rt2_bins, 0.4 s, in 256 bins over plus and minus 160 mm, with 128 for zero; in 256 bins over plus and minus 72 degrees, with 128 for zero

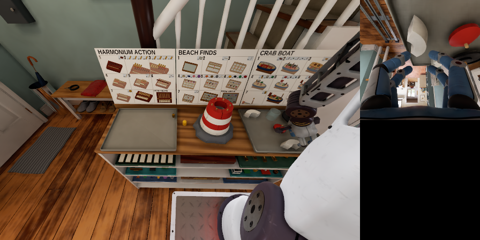R 608 -365 72, -1 -60 -80, 100 -1 0, 36, tips 18 -26 146, 18 26 147, -18 25 147, -18 -26 147. Base. Camera 292 191 552, 66 1 -76, 2 -100 0

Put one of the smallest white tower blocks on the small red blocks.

0 129 127 114 129 128 130 182 128 128 128 128 128 128 128 127 128 128 129 128 128 128 128
